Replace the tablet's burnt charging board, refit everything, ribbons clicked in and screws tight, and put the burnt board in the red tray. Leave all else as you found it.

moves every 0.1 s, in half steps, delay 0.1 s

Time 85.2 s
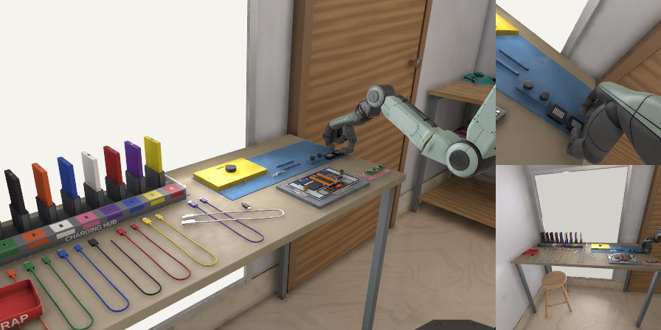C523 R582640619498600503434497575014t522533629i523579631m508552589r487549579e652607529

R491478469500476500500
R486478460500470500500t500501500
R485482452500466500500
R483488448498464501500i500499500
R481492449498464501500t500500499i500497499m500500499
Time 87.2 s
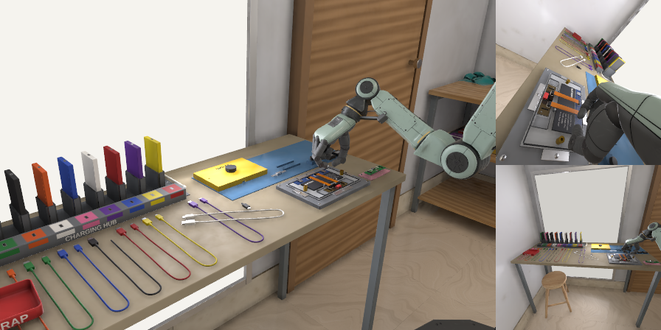C523 R564633567497600499409496458005t522539629i524574631m508552590r487549579e647607527

R486502460498472501500
R492510471500480500500
R494516483500488500500
R498520492
R499520498
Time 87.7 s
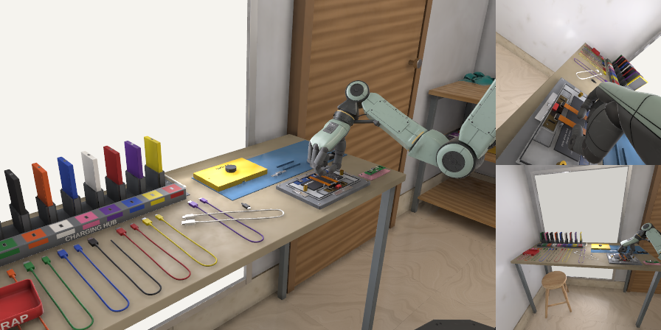C523 R561635557497600498422496438005t522539629i524574631m508552590r487549579e644606526

R500516500
R500512500500500500500
hold
hold
hold
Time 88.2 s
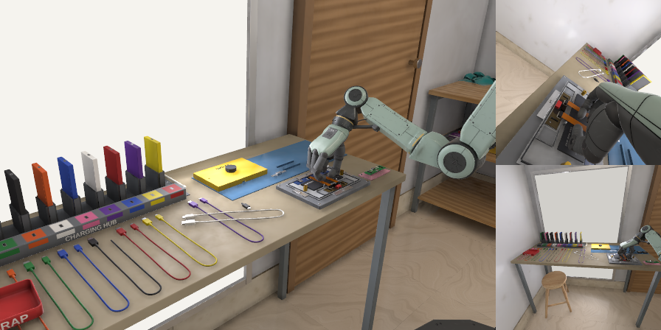C523 R561639557497600498422496438005t522539629i524574630m508552590r487549579e644606526

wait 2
Rt500503500i500497501
Rt500504500i500496501
Rt500504500i501496500
Rt500499500i501495500
Ri501495500
Ri500495500
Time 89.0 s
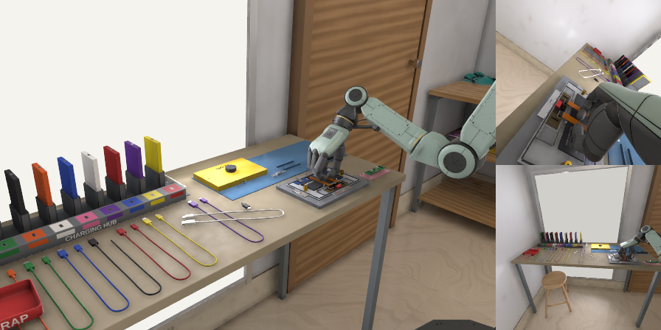C523 R561639557497600498422496438000t522541629i525569631m508552590r487549579e644606526

Ri500498500
Rt500503499i500499499m500500499
Rt500505498i500498498m500500497r500500497
Ri500497499m500499496
Rm500500496r500500496
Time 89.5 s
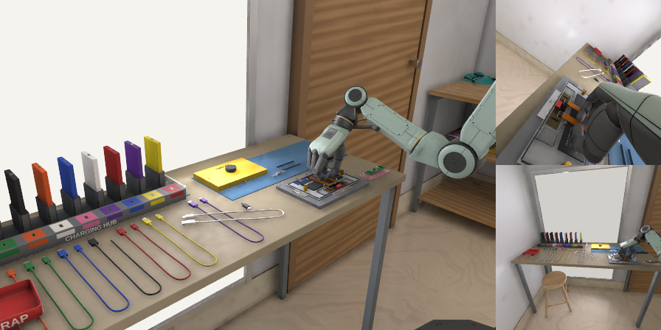C523 R561639557497600498422496438000t522541628i525566630m508552587r487549578e644606526

R500500500t501504499m500500497
R501498502m500501497r500501498
R501496502
R500494500
R500490500t500503499i501496498r500500499
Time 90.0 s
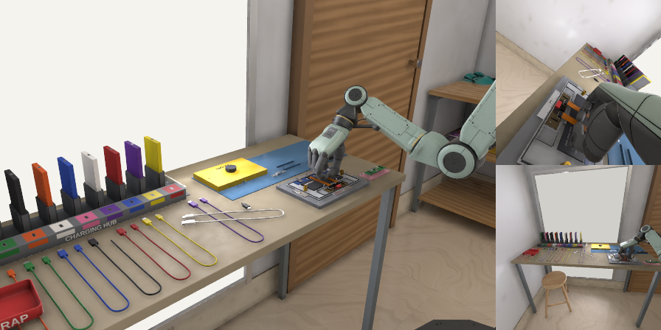C523 R561639557497600498422496438000t522543628i525565631m508553583r487550574e644606526

R500488500
R500486500
R500492500
R500496500
R500498500
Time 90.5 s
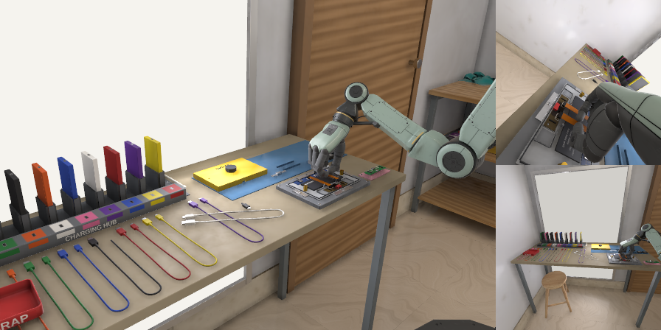C523 R561636557497600498422496438000t522543628i525565631m508553583r487550573e644606526

hold
hold
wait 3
R496498506
R490494516
R478492540
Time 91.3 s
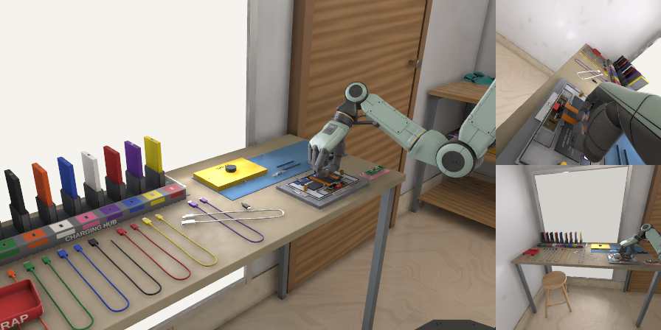C523 R561636558497600498422496438000t522543628i525565631m508553583r487550573e643606527

R463492564
R451496581500502500500
R447498590500502500500
R448500587
R450502583501502502500
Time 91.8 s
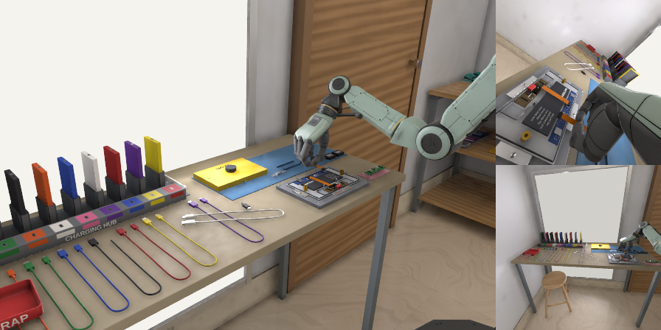C523 R552635573497600497422496438000t522543628i525565631m508553583r487550573e631597541

R455510574
R463518564503502501500
R475524544
R487526522
R496524506
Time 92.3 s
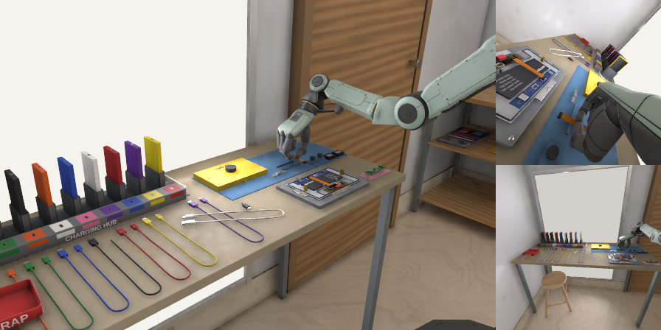C523 R539638594498600497421496439000t522543628i525565631m508553583r487550573e620582556

R500516500
R499510498
hold
hold
hold
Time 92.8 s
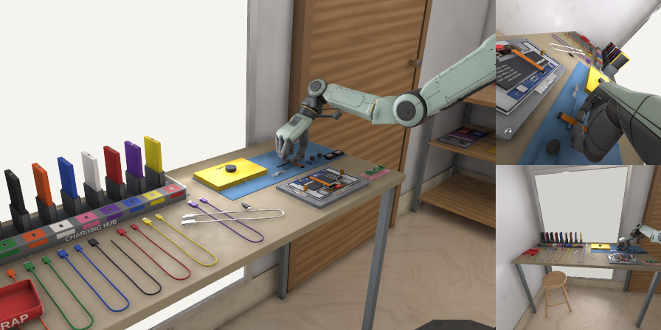C523 R538642595497600497421496439000t522542628i525565631m508553583r487550573e619581556

hold
R500502500t500504499
Rt501502499i500500499m500500502r500500502
Rt500498500i499506500m499499505r500499505
Rt500496500i499509500m499500506r500499506
Rt500495501m500500503
Ri499504500m500500502
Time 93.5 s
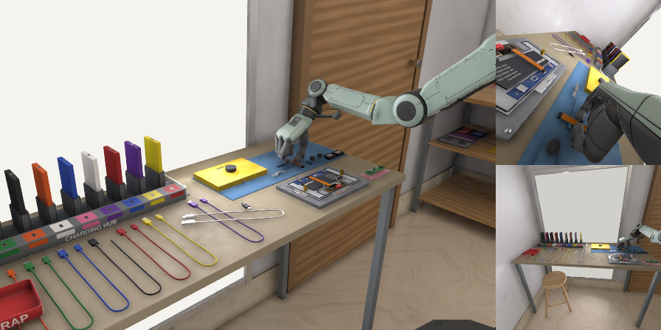C523 R538642595497600498421496439001t522541628i524570630m508552587r487549578e619581556

R500494500
R500488500
R500482500
R501476497t500501500
R504472487
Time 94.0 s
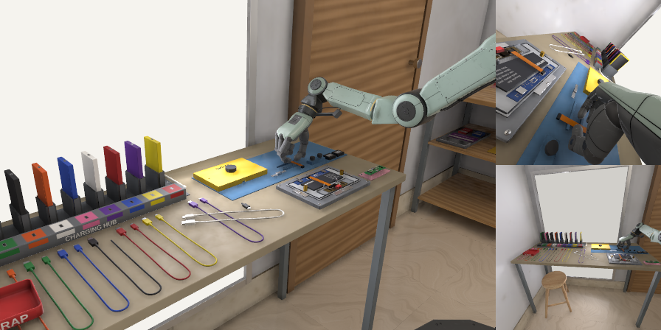C523 R538640595497600498421496439006t522538629i524574630m508552589r487548580e620581556

R512474470
R520480447
R527484428
R530492413500498500500
R534498407
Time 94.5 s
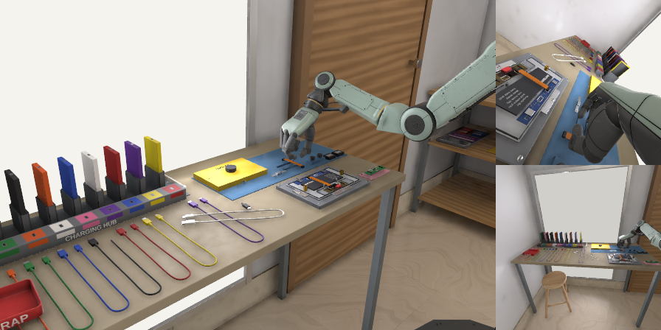C523 R543634584497600498421496439005t522539629i524574630m508552589r487548580e625591548

R535502406497498499500
R535502406
R532502412497498499500
R527504426
R517512449499498498500
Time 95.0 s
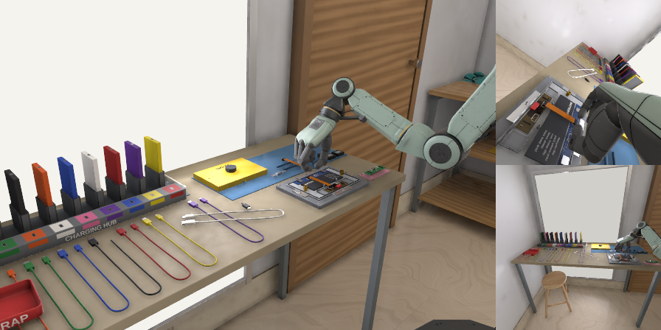C523 R551633561497600498421496438005t522539629i524574630m508552589r487549580e637603530

R510518470
R505520488
R501520497
R500516500
R500512500
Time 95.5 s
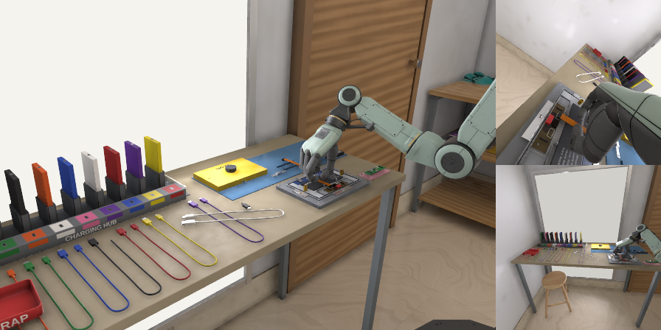C523 R555637551497600498422496438005t522539629i524574630m508552589r487548580e641606525

hold
R500502500
Rt500499500
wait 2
Rt500502501i500497501
Rt500504501i501496501
Ri501495500
Rt500499500i501495500
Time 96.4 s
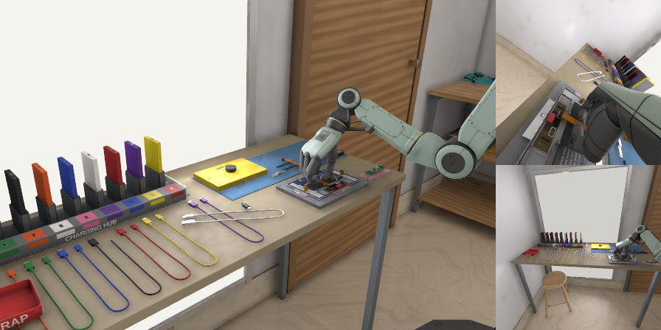C523 R555639551497600498422496438002t522541629i524572631m508552589r487549580e642606524

Ri500495500
Ri500495500
Ri499500500
Rt500503499i500499499m500500499r500500499
Rt500505498i500498498m500500497r500500497
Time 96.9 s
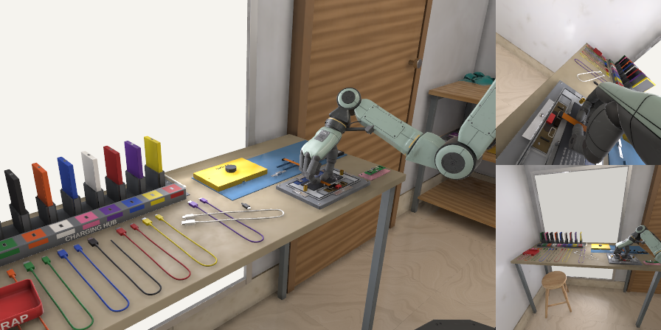C523 R555639551497600498422496437000t522540628i525566630m508552589r487548580e642606524

Rm500500496r500500496
Rm500500496
R500500500m500500497r500501497
R500498500t501503499m500500498
R500496500m500500498
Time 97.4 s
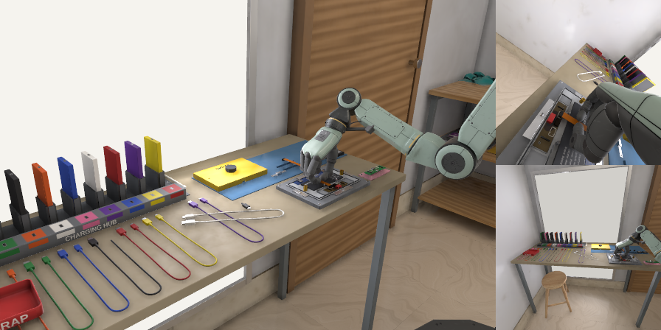C523 R555639551497600498422496438000t522542627i525566630m508552584r487549574e642606524

R498492501i501497499r500500499
R498490501
R500490500
R502492499t500503500i500497499
R500492500
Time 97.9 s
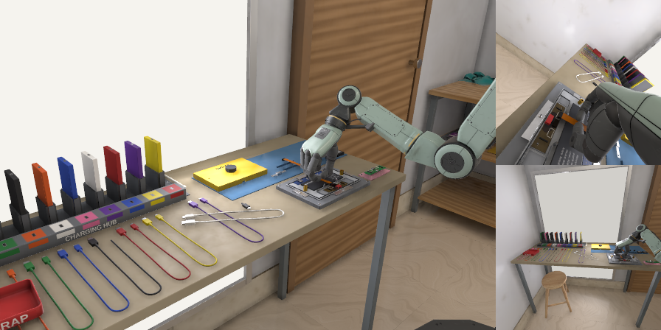C523 R555637551497600498422496438000t522543628i525566630m508552582r487549573e641606525

R500494500
R500496500
hold
hold
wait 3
R496496506
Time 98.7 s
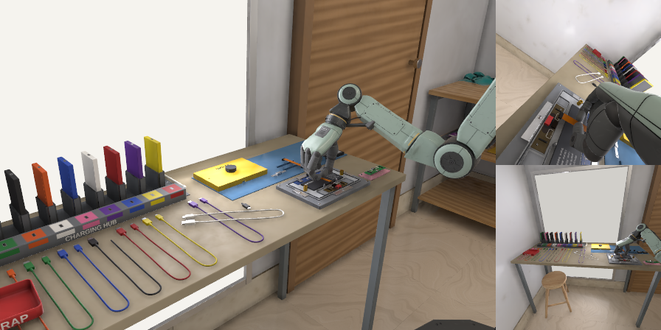C523 R555636551497600498422496438000t522543629i525565630m508552582r487549573e641606525

R488494517
R474494538
R460494558500502500500
R448496575500504500500
R442498585
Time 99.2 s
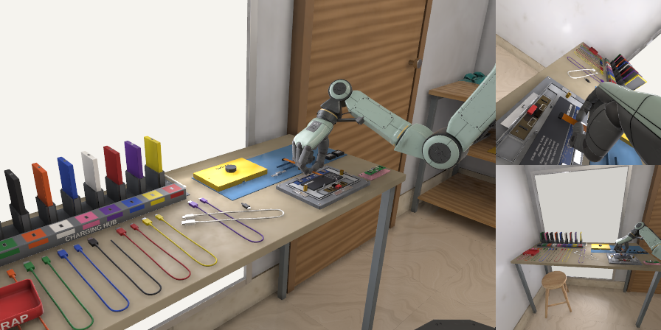C523 R548635561497600497421496438000t522543629i525565630m508552582r487549573e635602531

R442500585501504502500
R445504582
R453512571
R460518558503502501500
R474526538
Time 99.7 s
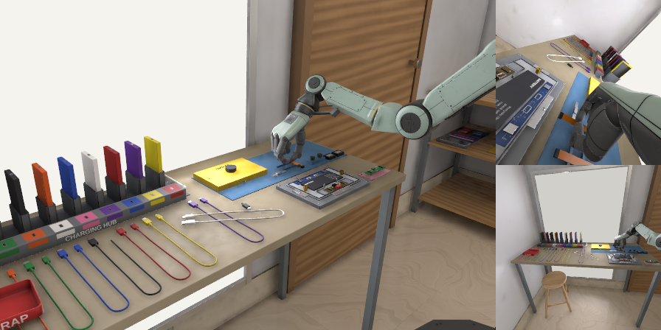C523 R533636583498600497420496440000t522543629i525565630m508552582r487549573e620587548

R488526517501502502500
R496522506
R501516502
R500510500
hold
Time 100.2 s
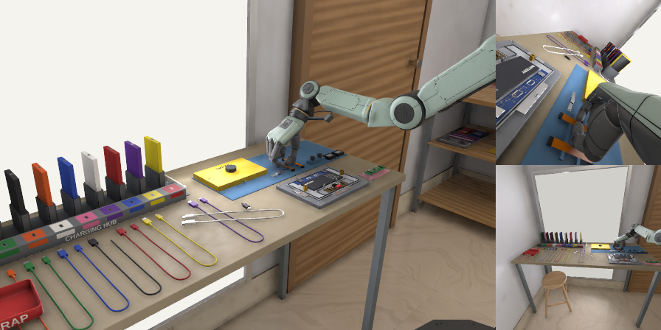C523 R530642587497600497420496441000t522543628i525566630m508552582r487549573e616582553

hold
hold
hold
R500500500
hold
hold
